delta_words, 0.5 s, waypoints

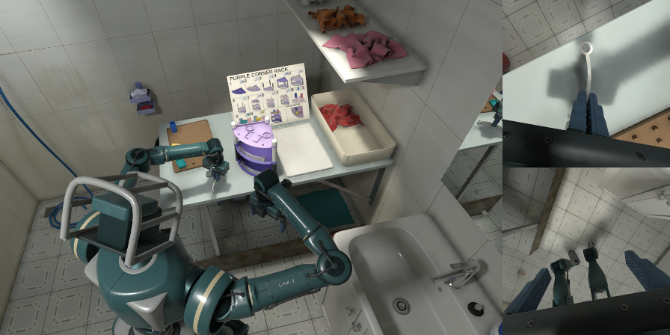R 3 938 607, 0 100 0, 78 0 -63, 110. L -225 1113 956, -10 99 6, -89 -11 43, 3. Base. Camera 1165, -4 74 67, 100 6 0

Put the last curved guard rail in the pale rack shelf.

R right 0 tipaway 0 L right 0 tipaway 20 cw 38 tipleft 19 close 3 B500500500
